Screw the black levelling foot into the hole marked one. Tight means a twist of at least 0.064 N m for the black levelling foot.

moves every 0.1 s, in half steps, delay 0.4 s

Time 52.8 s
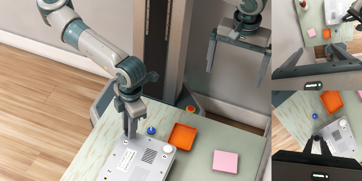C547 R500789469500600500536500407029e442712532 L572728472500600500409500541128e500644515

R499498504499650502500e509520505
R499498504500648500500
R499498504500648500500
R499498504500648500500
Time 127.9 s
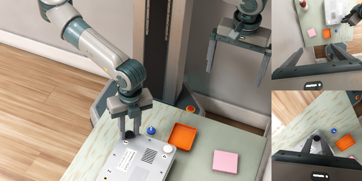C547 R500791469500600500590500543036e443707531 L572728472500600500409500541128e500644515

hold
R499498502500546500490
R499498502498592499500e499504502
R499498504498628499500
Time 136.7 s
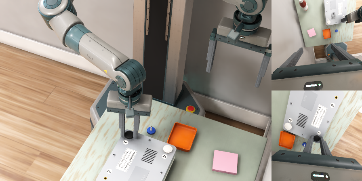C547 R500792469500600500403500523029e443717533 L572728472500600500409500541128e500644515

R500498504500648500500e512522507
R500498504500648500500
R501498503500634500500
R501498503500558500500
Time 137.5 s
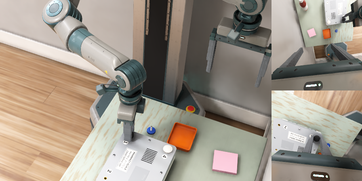C547 R499792470499600500527500596029e446724536 L572728472500600500409500541128e500644515

R497496503500352500500
R497496503500352500500
R499498504500350500500
R499498502501350498500e497476492
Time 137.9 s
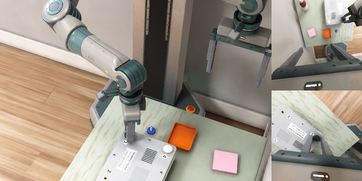C547 R500792470500600500478500598036e446723535 L572728472500600500409500540128e500644515

R499498502500350500500
R499498502500352500500
R500496504500352500500
R499496504500352500500
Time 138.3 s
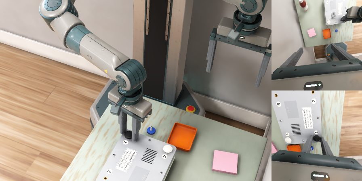C547 R499792470500600500413500550036e444719534 L572728472500600500409500541128e500644515

R500496504500352500500e500480494
R499498502500352500500
R499498502500352500500
R499498502500352500500
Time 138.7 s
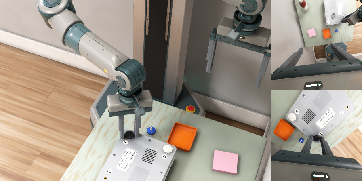C547 R499792469500600500402500480036e443716533 L572728472500600500409500541128e500644515

R499498504500350500500
R499496502500350500500e504484495
R499498502500350500500
R499496502500352500500
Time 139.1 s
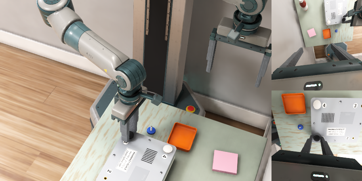C547 R500792469500600500457500410036e443713532 L572728472500600500409500541128e500644515

R500498504500352500500
R499498504500352500500e504488495
R499498504500352500500
R499496502500352500500
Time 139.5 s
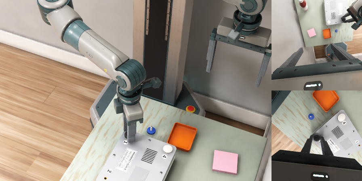C547 R500792469500600500538500407036e443710532 L572728472500600500409500541128e500644515

R499496502500350500500
R499498502500350500500e503492499
R499498504501358498500
R499498504501398498500
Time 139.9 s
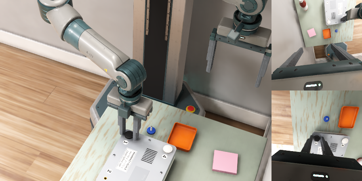C547 R500792470500600500594500465036e443709531 L572728472500600500409500541128e500644515

R499498504500442500500
hold
hold
hold
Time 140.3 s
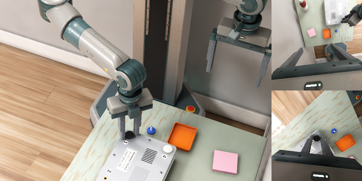C547 R500792470500600500590500544036e443707531 L572728472500600500409500541128e500644515

hold
R499498502500546500490
R499498502500592500500e506504500
R499498502500628500500
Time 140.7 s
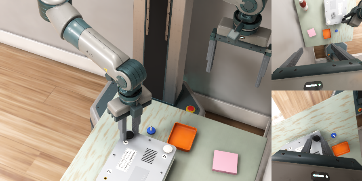C547 R499792470499600500582500558036e443707531 L572728472500600500409500541128e500644515

R499498502498642499500
R499498502498648499496
R499498502498648499500e502510501
R499498502500648500500
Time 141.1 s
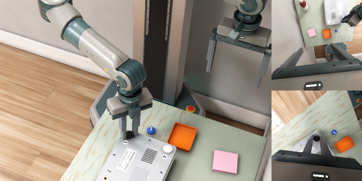C547 R499792470499600500591500541029e443707531 L572728472500600500409500541128e500644515

R499498502500648500500
R499498502500650500500
R499498502498650499500e501512503
R499498502497650501500
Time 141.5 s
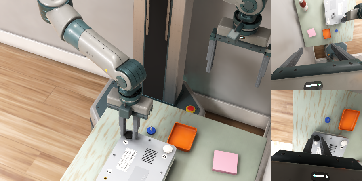C547 R500792470500600500589500454029e443709531 L572728472500600500409500541128e500644515

R499498504499648502500
R499498504500648500500
R499498504500648500500e502514505
R499498504500648500500
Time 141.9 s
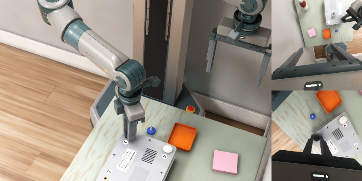C547 R500792469500600500526500403029e443711532 L572728472500600500409500541128e500644515

R499498504500648500500
R499498504500650500500
R499498504500650500500e507516503
R499498504499650502500
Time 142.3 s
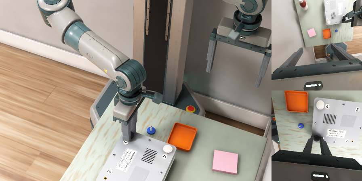C547 R500792469500600500447500415029e443713532 L572728472500600500409500541128e500644515

R499498504500648500500
R499498504500648500500
R499498504500648500500e509518504
R500498504500648500500
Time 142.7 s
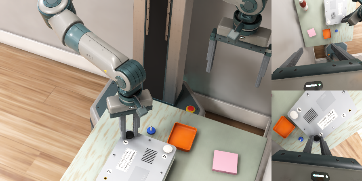C547 R500792469500600500404500472029e443716533 L572728472500600500409500541128e500644515

R500498504500648500500
R500498504500648500500
R500498504500650500500e513522505
R500498504500650500500
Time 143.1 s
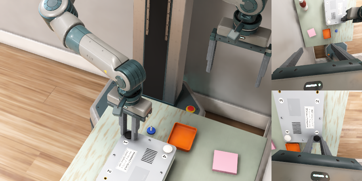C547 R499792469500600500414500552029e444719534 L572728472500600500409500541128e500644515

R500498504500634500500
R501498503500556500500
R501498503500468500510e501490496
R499498502500398500507
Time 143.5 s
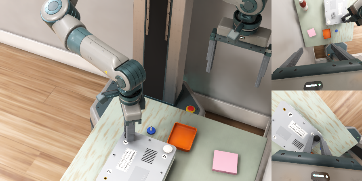C547 R499792469500600500490500600029e445722535 L572728472500600500409500541128e500644515

R499498502500366500500
R497498503501356498500
R499496504501352498500e493474491
R499496504501352498500
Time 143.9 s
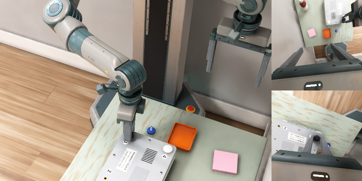C547 R500792470500600500516500599039e446724536 L572728472500600500409500541128e500644515

R499498502500350500500
R499498502500352500500
R499498502500352500500e501476492
R499498504500352500500
